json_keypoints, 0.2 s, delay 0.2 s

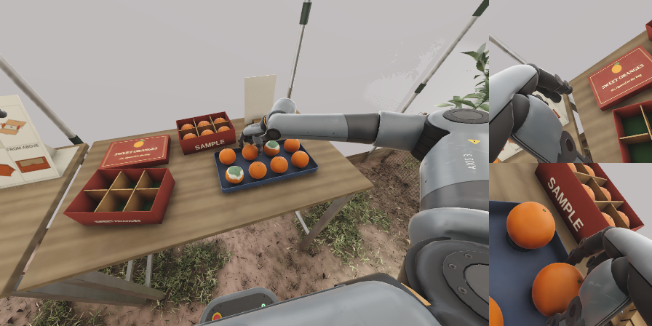R 626 -145 47, 0 0 -100, 75 66 0, 43, tips 17 5 124, 27 85 125, 6 44 75, -13 40 67. L 460 411 339, 1 0 -100, -98 -17 -1, 96, tips 17 13 122, 29 -106 123, 6 -107 125, -18 -107 121. Base. Head -12 47. Camera 128 -16 506, 67 -14 -73, -20 -98 0
{"right": {"points": [626.0, -145.2, 167.3, 602.0, -165.8, 47.3, 649.3, -124.1, 47.3], "thumb": [16.8, 5.1, 123.7], "index": [27.0, 85.2, 125.1], "middle": [5.6, 44.0, 74.6], "ring": [-13.1, 40.4, 66.5]}, "left": {"points": [458.6, 411.0, 458.7, 402.5, 400.5, 338.3, 516.7, 420.7, 339.2], "thumb": [16.9, 12.6, 122.0], "index": [29.1, -106.0, 123.5], "middle": [5.6, -106.9, 124.6], "ring": [-18.0, -107.0, 121.0]}, "base": [0.0, 0.0, 0.000], "head": [-0.202, 0.816]}

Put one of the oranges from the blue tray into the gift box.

{"right": {"points": [626.1, -145.0, 170.3, 608.6, -159.9, 50.3, 642.9, -129.7, 50.3], "thumb": [17.1, 16.9, 123.7], "index": [25.9, 74.0, 124.1], "middle": [5.6, 44.0, 72.1], "ring": [-13.1, 40.4, 64.0]}, "left": {"points": [458.7, 411.2, 458.7, 402.6, 400.8, 338.2, 516.8, 420.8, 339.1]}, "base": [0.2, 0.0, 0.000]}
